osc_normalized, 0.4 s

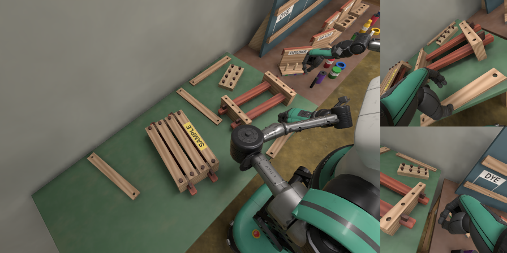R 405 -438 111, 6 23 -97, 98 -19 1, 0, tips 9 47 122, 20 42 118, 6 45 62, -10 43 55, -22 42 50. L 295 -169 63, 5 1 -100, -100 -7 -5, 48, tips 15 -15 124, 24 -78 125, 7 -78 125, -10 -40 66, -22 -39 60. Base. Camera 226 420 828, 41 -32 -85, -69 -72 -6

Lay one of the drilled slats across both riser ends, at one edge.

[0.000, 0.000, 0.000, 0.000, 0.000, 0.000, 1.00, 0.016, 0.103, -0.048, 0.013, -0.092, -0.041, -0.001, -0.006, 0.029, 0.001, -0.008, 0.025, 0.004, -0.007, 0.017, -0.002, 0.001, -0.023, 0.000, 0.000, 0.000, 0.01, 0.000, 0.000, 0.000, 0.000, 0.000, 0.000, 0.000, 0.000, 0.000, 0.000, 0.000, 0.000, 0.000, 0.000, 0.000, 0.000, 0.000, 0.000]
